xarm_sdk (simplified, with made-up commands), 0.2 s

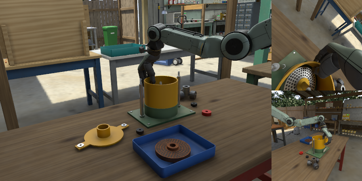R 828 -5 125, -29 3 -96, 91 -29 -29, 15, tips 20 40 148, 28 74 150, 5 73 149, -16 70 145. Camera 217 865 459, 60 -74 -32, -79 -62 -4
arm.set_servo_cartesian([828.3, -5.5, 125.3, -163.3, 3.4, 73.5])
arm.set_gripper_position(110)
arm.move_thumb(20.3, 39.6, 148.0)
arm.move_index(27.8, 73.9, 149.6)
arm.move_middle(5.4, 73.3, 149.3)
arm.move_ring(-15.9, 69.5, 145.4)

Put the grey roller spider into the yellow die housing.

arm.set_servo_cartesian([828.3, -4.8, 140.7, -163.4, 3.3, 73.5])
arm.set_gripper_position(250)
arm.move_thumb(19.6, 29.7, 148.9)
arm.move_index(27.2, 82.6, 149.6)
arm.move_middle(5.4, 83.3, 149.8)
arm.move_ring(-15.9, 81.8, 145.4)
